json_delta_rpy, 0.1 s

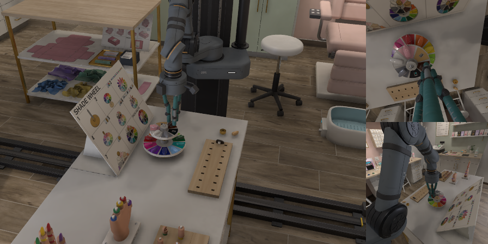R 509 -161 127, 1 0 -100, -96 -26 -1, 19. Base. Camera 1769 -139 985, -82 1 -57, 1 100 1

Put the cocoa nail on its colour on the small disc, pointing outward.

{"arm": {"position": {"x": 0.5, "y": 1.0, "z": -0.5}, "grip": 0.00}}
